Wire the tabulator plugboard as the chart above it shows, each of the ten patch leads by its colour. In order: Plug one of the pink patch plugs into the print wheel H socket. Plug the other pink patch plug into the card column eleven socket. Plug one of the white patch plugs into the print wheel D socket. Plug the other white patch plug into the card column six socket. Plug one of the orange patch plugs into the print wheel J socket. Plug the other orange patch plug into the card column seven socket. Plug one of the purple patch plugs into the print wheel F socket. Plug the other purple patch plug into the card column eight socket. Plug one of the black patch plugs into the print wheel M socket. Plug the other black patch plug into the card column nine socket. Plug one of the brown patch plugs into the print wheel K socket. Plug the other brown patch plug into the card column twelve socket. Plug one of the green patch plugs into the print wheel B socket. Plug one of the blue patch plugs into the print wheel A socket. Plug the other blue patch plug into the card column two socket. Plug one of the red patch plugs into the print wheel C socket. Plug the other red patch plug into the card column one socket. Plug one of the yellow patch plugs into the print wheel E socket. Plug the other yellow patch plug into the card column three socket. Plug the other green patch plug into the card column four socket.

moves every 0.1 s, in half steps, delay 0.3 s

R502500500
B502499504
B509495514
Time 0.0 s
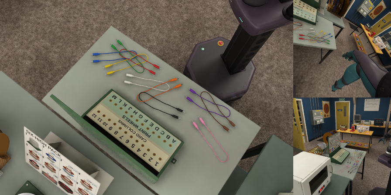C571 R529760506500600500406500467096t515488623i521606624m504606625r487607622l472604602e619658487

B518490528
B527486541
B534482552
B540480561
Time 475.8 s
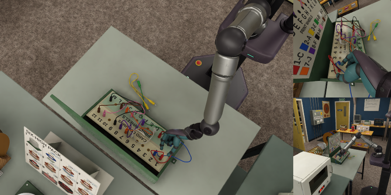C571 R520802294452555432439535572013t515526625i515566626m507543574r490540566l478540559e572703368

R518508488508546513500
R515510490506542513500
R513508492507536511500
R508504497503524506500
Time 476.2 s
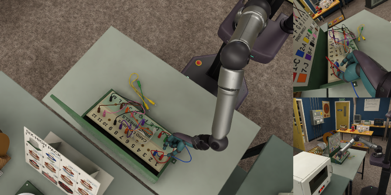C571 R522803293432554450458527587011t515528625i515565625m507543574r490540566l478540559e578714359

hold
hold
hold
R500500502
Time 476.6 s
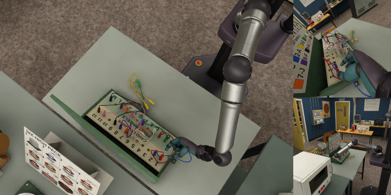C571 R524804291421551466474522594011t515528625i515565625m507543574r490540566l478540559e581724354

Rt500501500i500499500
R492506499t500505499i500495499r500500499
R481512493t500502500i500499500r500499500
R473518492t500501500i500499500r500499500
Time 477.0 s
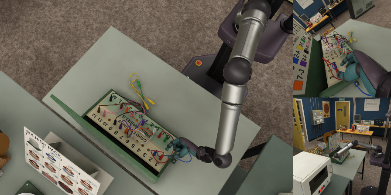C571 R524804292421551467475522594010t515529625i515565625m507543574r490540566l478540559e582725354

R471516492r500500501
R476512495
R484506496
R492502499
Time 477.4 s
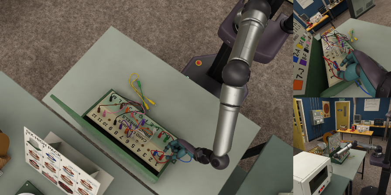C571 R521807290421551467475522594007t515531625i515563625m507543574r490540566l478540559e581729353

R496498501
hold
hold
hold
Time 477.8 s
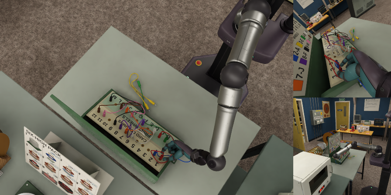C571 R519808289421551467475522594007t515531625i515563625m507543574r490540567l478540559e580731353

hold
hold
hold
R497498504
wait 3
R501500504t500503500i500498500
R501500506t500504499i500497499r500500499
Rt501508498i501493498m500500497r500500497l501500498
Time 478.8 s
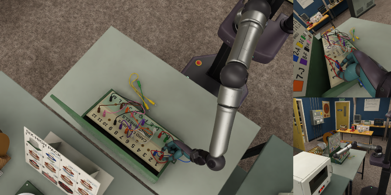C571 R518808289421551467475522594007t515531625i515563625m507543574r490540567l478540559e580731353

Rt500505500i501496500m500500501r500500499l501500500
Rt500502501i500499501m500500501r500500501
Rt500501501i500499501
Rt499497500i500496500
hold
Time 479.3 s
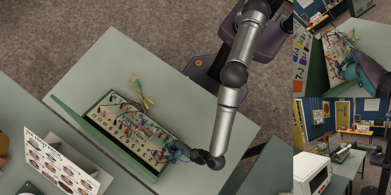C571 R518808290421551467475522594000t516537624i516558625m507543573r490540565l479540558e580731353

Rt500503499i500499499
Rt501509498i501496498m500500498r500500498l500500499
Rt501511498i501495498m500500497r500500497l500500497
Rt500507498i501493498m500500497
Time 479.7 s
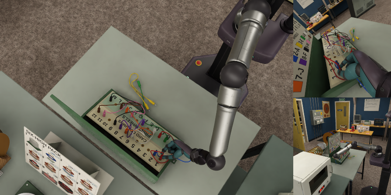C571 R518808290421551467475522594000t515535624i516555625m507543574r490540566l479540559e580731353

R498502502502502500500t500507498i501494498m500500497r500500497
R498506498504502501500t500507498i501493498m500500497r500500497l501501498
R497512494508502503500m500500497l501501498
R497516494510502503500m500500497r500500497l500501498
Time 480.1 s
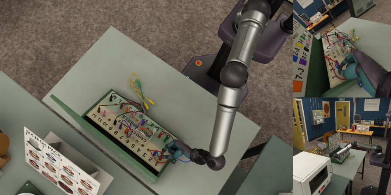C571 R518808290421551467475522594000t515538624i516556625m507543571r490540563l479540557e580731353

R497520492512502502500
R497524494514504502500t500508498m500500497r500501497l500500498
R497528492514504502500
R497532492514502500500
